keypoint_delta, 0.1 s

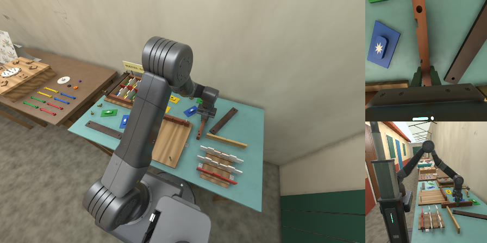R 143 677 465, 0 100 0, 93 0 -36, 19. Base. Head -68 56. Camera 710, 0 83 56, 100 0 0

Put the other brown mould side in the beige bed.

R499487499517501494482501507 B500500500 E500500
